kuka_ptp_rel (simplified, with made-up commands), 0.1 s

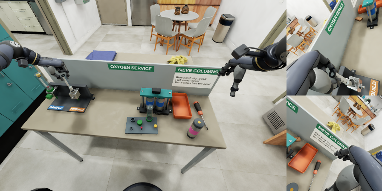R joints 65 63 -41 121 -115 94 -134, 502 -291 1203, 0 0 -100, 100 0 0, 96, tips 15 -12 123, 21 106 124, 4 106 125, -13 107 122, -28 104 102. L joints 92 57 -104 43 138 -69 -72, 616 491 1086, 0 -6 -100, -67 74 -5, 5, tips 15 -33 124, 16 -61 126, 7 -45 64, -10 -41 58, -22 -41 52. Torso joints 804. Base. Camera 127 5 1514, 67 6 -74, 8 -100 0

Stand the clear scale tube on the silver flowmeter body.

L: PTP_REL {A1 -0.34, A2 -0.06, A3 0.12, A4 0.03, A5 0.04, A6 0.26, A7 -0.10}
L: GRIP(0.0)
